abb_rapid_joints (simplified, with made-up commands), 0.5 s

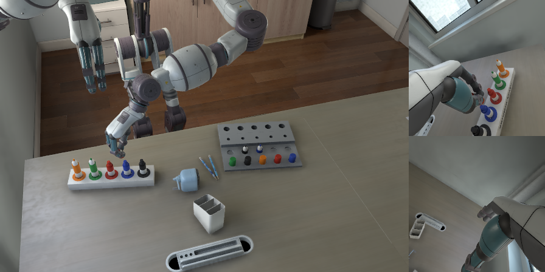R joints 100 55 -58 100 -115 96 -134, 731 -338 1367, 0 0 -100, 99 -17 0, 119, tips 21 -14 152, 30 130 154, 6 130 155. L joints 85 10 -97 93 54 -44 30, 584 -298 915, 1 -6 -100, -43 90 -6, 0, tips 28 -56 150, 35 -69 154, 2 -70 153. Torso joints 543. Camera 1579 -429 1932, -64 30 -70, 41 91 1
T_ROB_R: MoveAbsJ [100.5,55.3,-57.6,100.3,-115.2,96.2,-134.2], v10, fine, tool0;
T_ROB_R: g_MoveTo 119.0;
T_ROB_R: Set_thumb [21.3,-13.6,151.9];
T_ROB_R: Set_index [29.9,129.6,153.6];
T_ROB_R: Set_middle [5.7,130.3,154.5];
T_ROB_L: MoveAbsJ [85.1,9.9,-97.1,92.6,53.6,-43.8,30.1], v10, fine, tool0;
T_ROB_L: g_MoveTo 0.0;
T_ROB_L: Set_thumb [28.2,-56.4,150.3];
T_ROB_L: Set_index [35.4,-69.5,154.3];
T_ROB_L: Set_middle [2.0,-70.0,153.3];
Set_torso [543.2];

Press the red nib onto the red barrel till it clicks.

T_ROB_R: MoveAbsJ [100.5,55.4,-57.5,100.4,-115.2,96.2,-134.1], v10, fine, tool0;
T_ROB_L: MoveAbsJ [83.9,4.1,-97.1,88.1,51.2,-44.4,32.2], v150, fine, tool0;
T_ROB_L: Set_thumb [26.3,-80.3,137.9];
T_ROB_L: Set_index [31.0,-54.9,148.1];
T_ROB_L: Set_middle [7.8,-55.9,146.7];
